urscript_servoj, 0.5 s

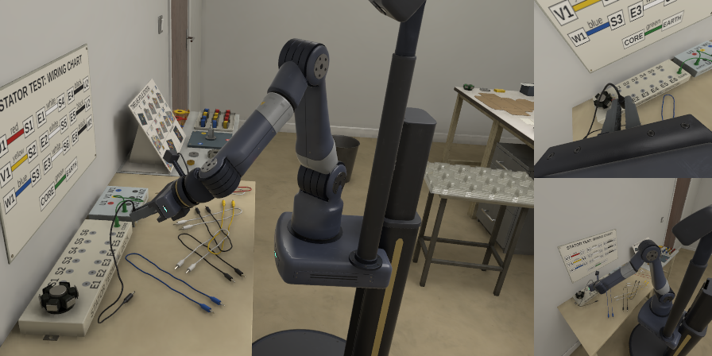R joints -50 29 95 -71 52 108, 510 273 246, 81 -19 -55, -23 -97 0, 10. Torso joints 508. Base. Camera 274 1225 794, -4 -91 -42, -100 2 7
servoj([-0.8642, 0.4979, 1.6499, -1.2469, 0.8991, 1.8918])
rq_move(232)
set_torso([0.508])
set_base([0.000, 0.000, 0.0000])

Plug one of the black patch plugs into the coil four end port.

servoj([-0.7274, 0.7535, 1.5986, -1.3453, 0.9534, 2.1760])
rq_move(254)
set_base([0.000, 0.000, -0.0003])
